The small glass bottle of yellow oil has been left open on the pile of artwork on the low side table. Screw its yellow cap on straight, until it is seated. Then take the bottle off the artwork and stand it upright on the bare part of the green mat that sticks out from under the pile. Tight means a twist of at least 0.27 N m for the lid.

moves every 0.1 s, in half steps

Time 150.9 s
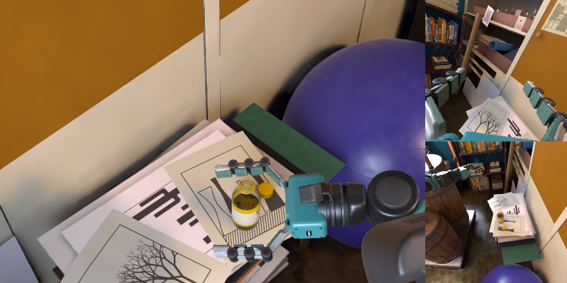C553 R498726386401514504503487599116

R500498498
R504504506510498496500
R509512518526494491500
R516526537547486482500
R524538555569478473500
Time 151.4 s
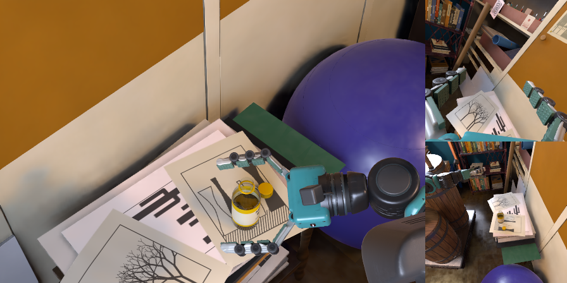C553 R500730391403522502493463593116

R529546567581470470500
R531548569585464470460
R531550571583460470460
R531550571583458470460
R531548569581452472500
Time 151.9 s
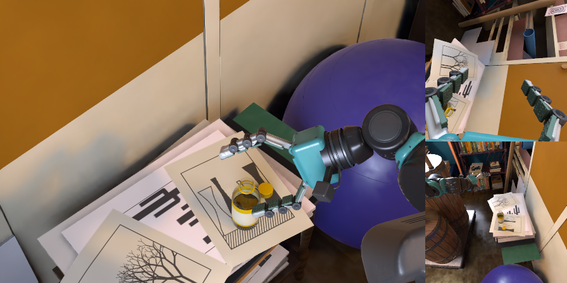C553 R508744411413548496453418532104

R531548569579448474460
R531550571575444473460
R531550567573440473471
R531552567569436473500
R529554565567434475500
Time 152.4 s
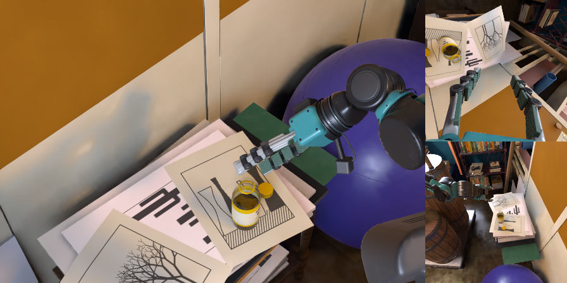C553 R517758430430571492442438447062

R527556565563430475500
R525558563559426475500
R523562561555422474500
R521566559553420474500
R518568555549418476500
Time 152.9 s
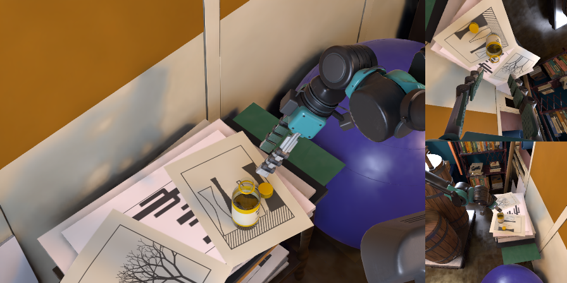C553 R523776447454588493492488401055

R516570553543416476500
R514574549539414474500
R510576544535412474500
R506578538529410473500
R504582536525408471500
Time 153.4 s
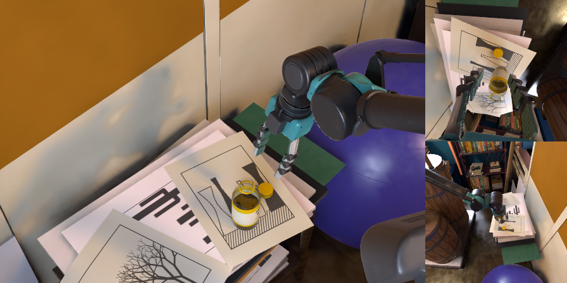C553 R526795458478597495561510421055

R501584530521408471500
R495582524515408473500
R493572516509432478500
R494556510504468490500
R498534504
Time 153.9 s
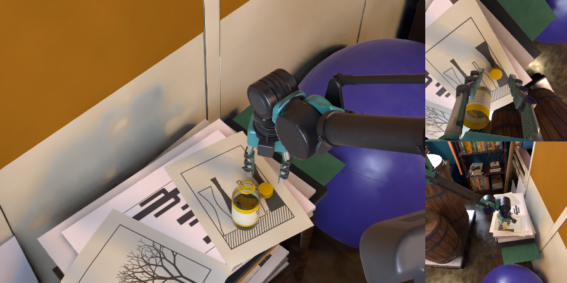C553 R525815465500600500597500476055

R500512502
hold
hold
R500496498
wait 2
R500494498
hold
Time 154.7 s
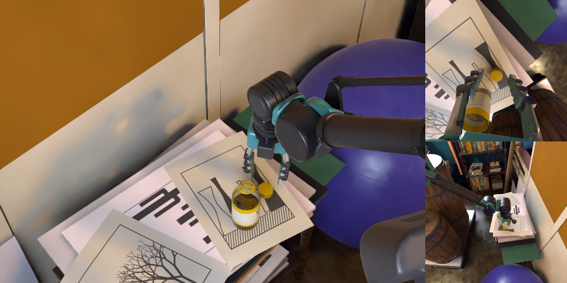C553 R525817465499600500597500476055

hold
R500498496
R500506492
R501516486
R501528484500500498500
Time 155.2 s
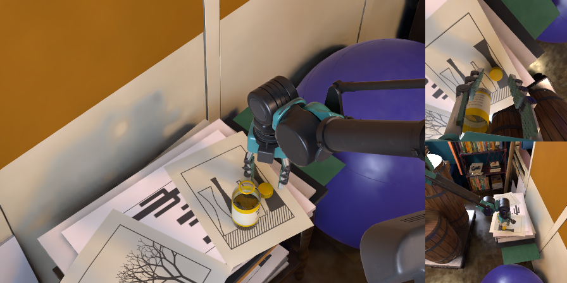C553 R525819463499600500597500475055

R499534484
R498532490
R500520496
R500510498
hold
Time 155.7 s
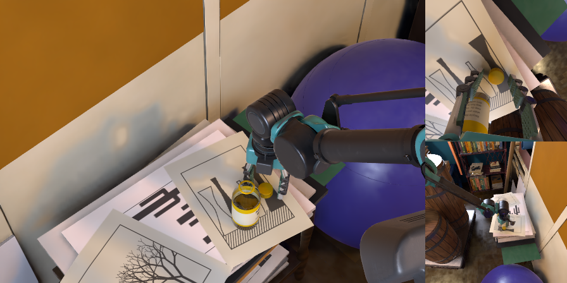C553 R524826461500600500597500475055

hold
R500496498502500500460
R500496498502500500460
R500496498500500500460
hold
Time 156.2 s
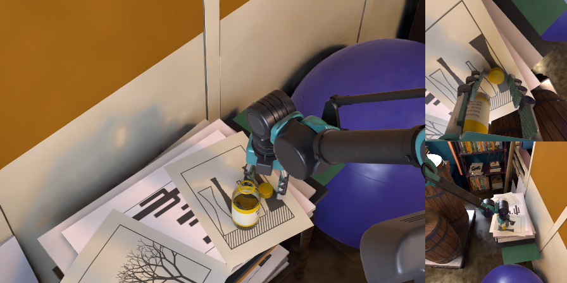C553 R524826461500600500597500475048

R502498500500500500460
R502498500500500500460
R500496498500500500490
R500498498500500500490
R500498498500500500490
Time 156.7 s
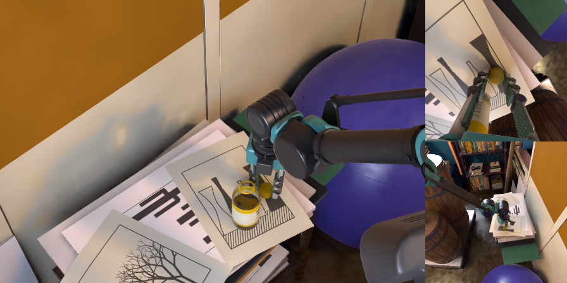C553 R525826461500600500597500475031

hold
hold
hold
hold
R500478498
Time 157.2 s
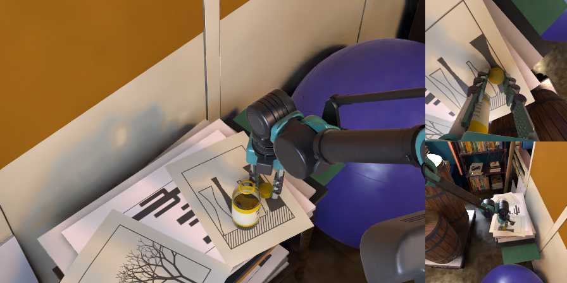C553 R525826461500600500597500475031

R500454498
R500424498500498500500
R500400500500494500500
R500388498502488500500
R498388494502484500500
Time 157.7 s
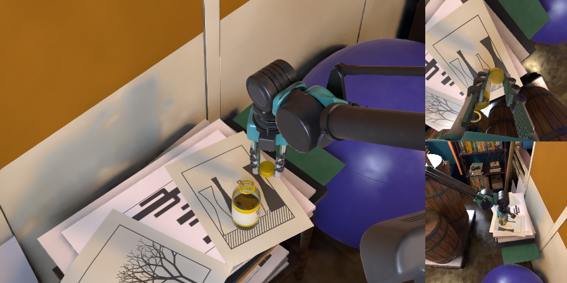C553 R524803461501600500598499481031

R489392481500484500500
R478402465500484500500
R461434440500482500500
R451468424500482500500
R455492432500486500500
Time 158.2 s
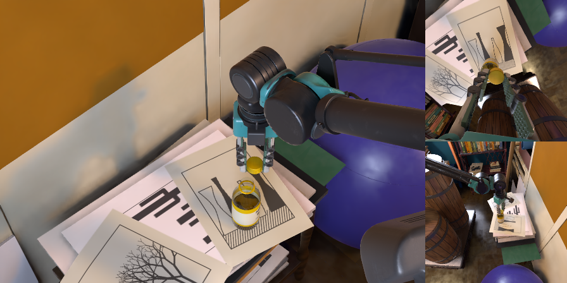C553 R516786448501600500600499497031

R470502453500492502500
R485502475
hold
R500498498
hold
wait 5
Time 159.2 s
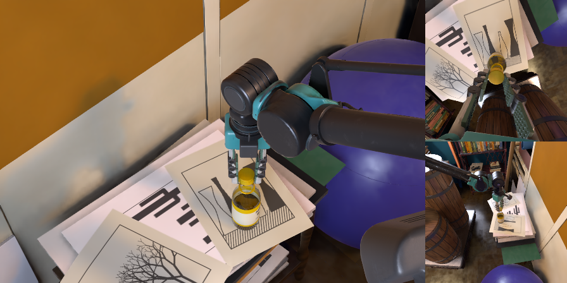C553 R513786444500600500600500499031

R504506500500498500500
R504516500
R504516500
R502514498
R500516498
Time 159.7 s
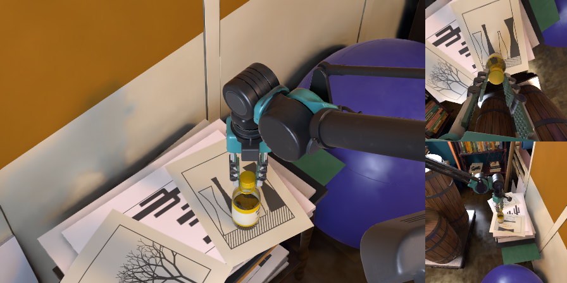C553 R513790444500600500600500500031

R500518498
R500514498
hold
hold
R500502500500544500500
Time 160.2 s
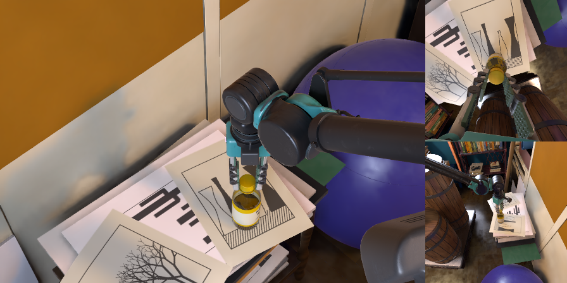C553 R513792444500600500600500500031

R500504500500590500500
R500504498500610500500
R500504498500612500500
R500506500500612500500
R500506500500612500500
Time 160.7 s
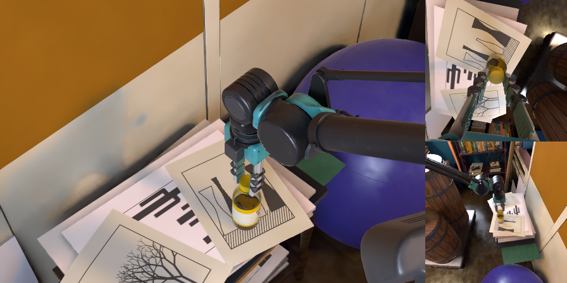C553 R513793444500600500560500420031

R502506500500612500500
R502508500500614500500
R502508500500614500500
R502510498500612500500
R502510498500612500500
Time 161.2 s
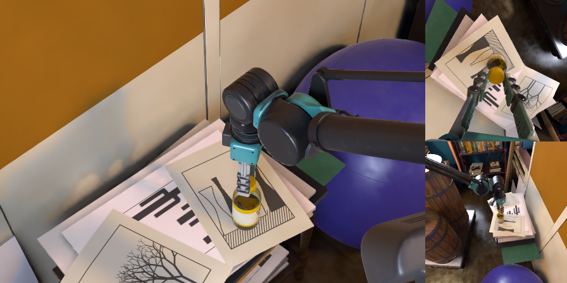C553 R513793444500600500463500407031

R502510498500612500500
R502512500500612498500
R502512498498612498500
R502512498500612500500
R502514498500612500500
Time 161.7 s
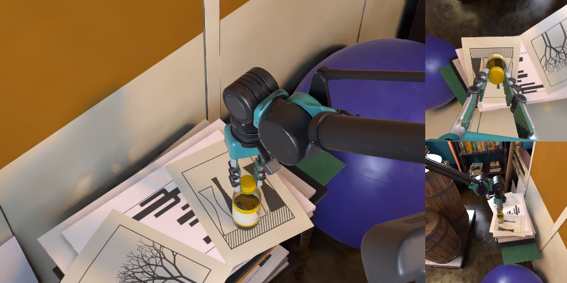C553 R513793445500600500404500473031

R500514496500612500500
R500514496500612500500
R500516496500612500500
R500516496498614500500
R500516496498614500500
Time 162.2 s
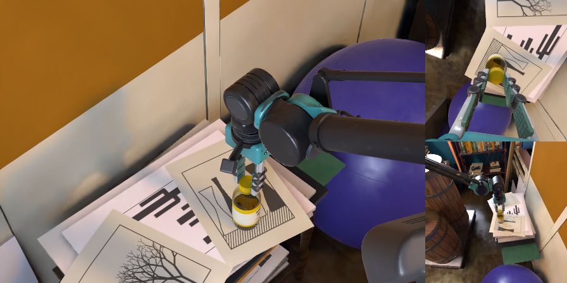C553 R514793444500600500435500576031

R500518496500604500500
R500518496500566500500
hold
R500518498498506500500
hold
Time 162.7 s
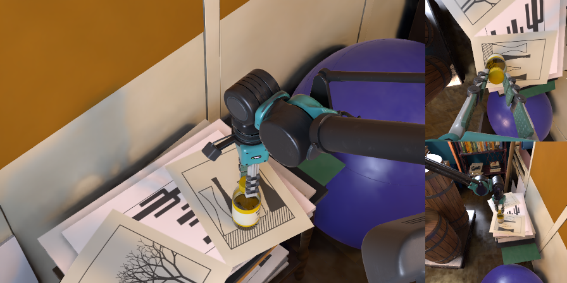C553 R514793444500600500478499598031

hold
R498506498
R498498498500500498510
R500498498500500500509
R500498496
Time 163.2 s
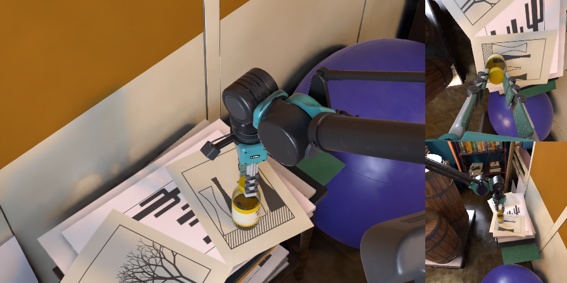C553 R514793444500600500479500598031

hold
R500496498
hold
R502494498
R500480498
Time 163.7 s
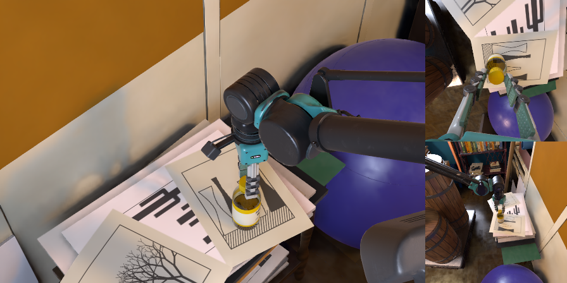C553 R514793444500600500479500598040

R500468498500500500479
R500474498
hold
hold
hold
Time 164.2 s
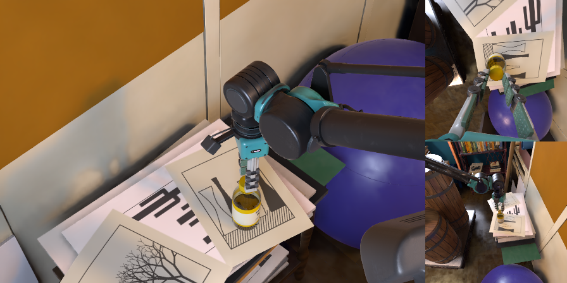C553 R514789444500600500479500598024

hold
hold
R500506498
R500516498
R500522498
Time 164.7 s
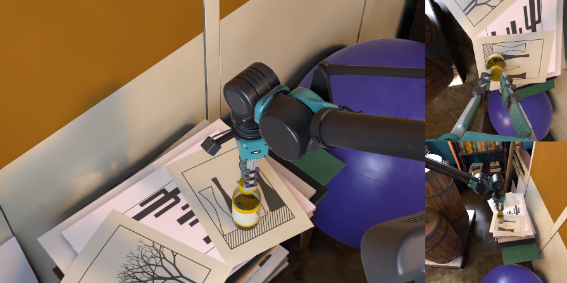C553 R514790444500600500479500598019

R500528500
R500530500
hold
hold
R500530500500544500500
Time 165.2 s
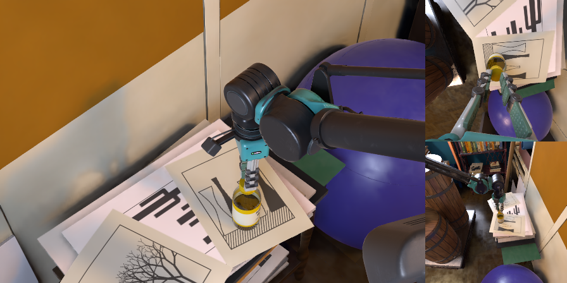C553 R514790444500600500479500598020

R500532500500582500500
R500532500500566498500
hold
R500532500500506500500
hold
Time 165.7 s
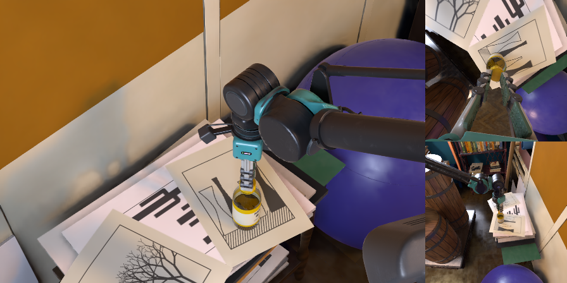C553 R514790444500600500519500598020

R500532500500504500500
R498534500500518500500
R498536500500530500500
R500536500500522500500
R500536500498510500500
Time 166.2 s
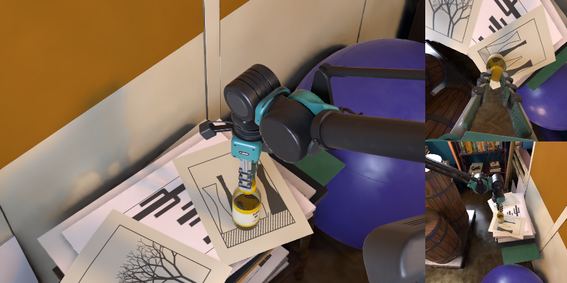C553 R514790444500600500531500595020

hold
hold
hold
R500544500500508498500
R500552500500512498500
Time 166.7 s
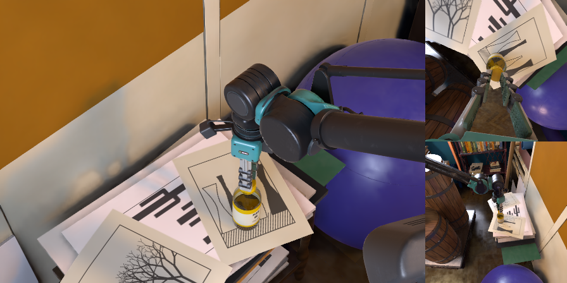C553 R514790444500600500534500594021

hold
R498500502500500500497
R498502502
hold
R502504498
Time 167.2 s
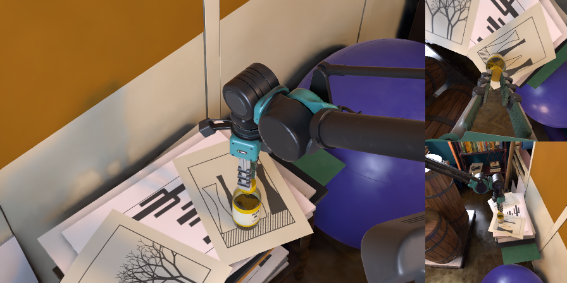C553 R513790444500600500535500594019

hold
hold
R502500498500502500540
R502494498502502502540
R502490498507504512540
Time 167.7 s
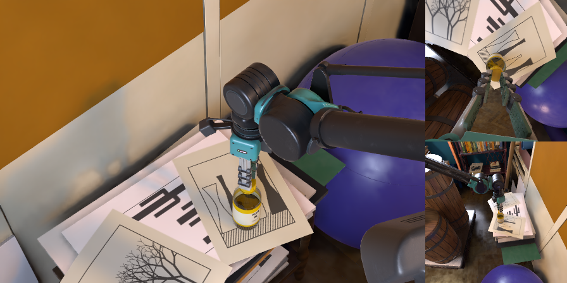C553 R514790444500600501536500593018

R502486496513508525540
R504486496517510531540
R504492496517510531540
R502496496517510531500
R502498498517510533500
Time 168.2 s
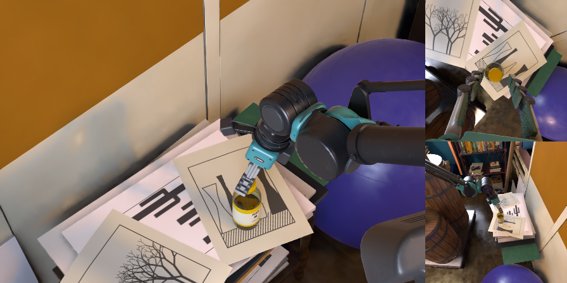C553 R514788444475596515544497590059

R504500498519510533500
R504502496519510531500
R502508494517510531500
R502516496517510531500
R502520498517510531500
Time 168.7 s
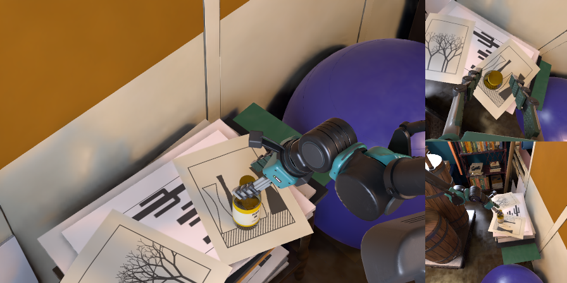C553 R515790443453583531552498585062

R502520498517510529500
R502518498513508525500
R502514496509504518500
R502506498
hold
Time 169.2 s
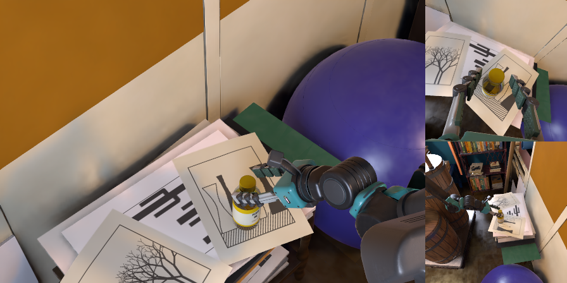C553 R515795443439566544558500581062

R500498498500500500500
hold
hold
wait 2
R500494500500500500486
R498492500500500500460
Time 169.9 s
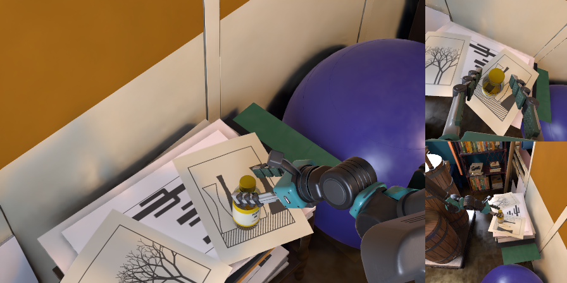C553 R515795443439566544558500581062

R498492498500500500460
R500496498500500500460
R500498498500500500460
R500498498500500500460
R500496498500500500462
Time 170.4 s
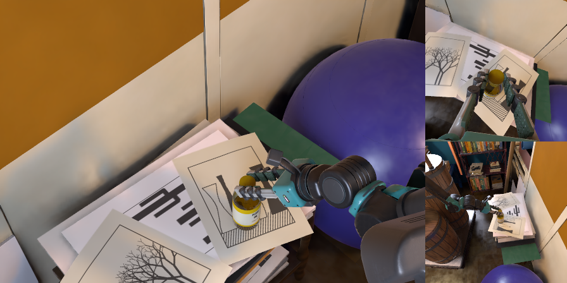C553 R515795443439566543558500581032

hold
hold
R500494498
R500478498
R502460498
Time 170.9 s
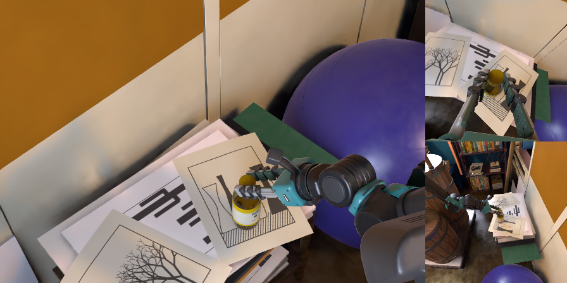C553 R515794443439566543558500581031

R502448498
R500448498
R500464498
hold
hold
